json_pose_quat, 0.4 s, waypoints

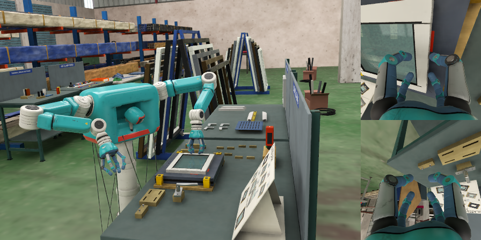R 445 -343 176, 58 -2 -82, 59 70 40, 44, tips 0 -29 123, 28 0 123, 0 29 123, -29 0 123. L 366 245 86, 16 -24 -96, -95 22 -22, 51, tips 0 32 123, 32 0 123, 0 -32 123, -32 0 123. Base. Camera 1685 -1109 712, -71 67 -22, 69 72 -5
{"right": {"position": [0.445, -0.343, 0.176], "rotation": [0.283, 0.370, 0.878, 0.110], "gripper": 0.044, "thumb": [0.000, -0.029, 0.123], "index": [0.028, 0.000, 0.123], "middle": [0.000, 0.029, 0.123], "ring": [-0.029, 0.000, 0.123]}, "left": {"position": [0.366, 0.245, 0.086], "rotation": [0.010, 0.607, -0.781, 0.147], "gripper": 0.051, "thumb": [0.000, 0.032, 0.123], "index": [0.032, 0.000, 0.123], "middle": [0.000, -0.032, 0.123], "ring": [-0.032, 0.000, 0.123]}, "base": [0.000, 0.000, 0.000]}

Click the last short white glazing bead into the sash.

{"right": {"ring": [-0.028, 0.000, 0.123]}, "left": {"position": [0.372, 0.234, 0.097], "rotation": [0.009, 0.611, -0.786, 0.097]}}
